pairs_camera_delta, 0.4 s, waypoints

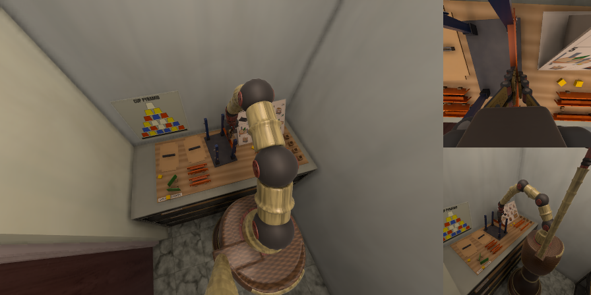R 60 -84 1122, -1 51 86, 94 -28 18, 2. Base. Camera 1053, 0 -53 -85

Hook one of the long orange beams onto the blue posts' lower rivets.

position x=+0 y=+1 z=+1 rotation rx=-1.3 ry=+0.3 rz=-0.4 grip=+18 | base forward=+0 left=+0 turn_left=+0.0
